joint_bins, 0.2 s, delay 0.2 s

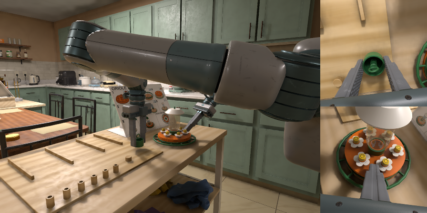R joints 82 40 -91 102 -80 42 -25, 639 -30 869, 15 70 -70, 98 -20 0, 0. L joints 107 41 -117 98 -79 72 71, 628 260 864, 0 0 -100, 32 -95 0, 47. Torso joints 619. Base. Camera -90 626 1154, 82 -55 -17, -56 -83 0

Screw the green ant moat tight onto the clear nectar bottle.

128 128 128 128 128 128 128 0 135 122 131 125 137 134 154 84 128 128 128 128
